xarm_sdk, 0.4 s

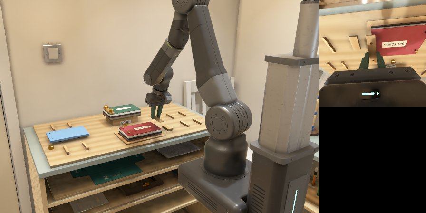R 521 15 93, 27 -1 -96, 0 100 -1, 21. Base. Camera -579 654 550, 82 -49 -31, -51 -86 1
arm.set_servo_cartesian([521.0, 15.1, 93.5, -179.5, 15.9, 180.0])
arm.set_gripper_position(161)
base.move(0.0, 0.0, 0.0)

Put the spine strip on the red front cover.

arm.set_servo_cartesian([521.6, 109.2, 92.3, -179.8, 15.9, 180.0])
arm.set_gripper_position(0)
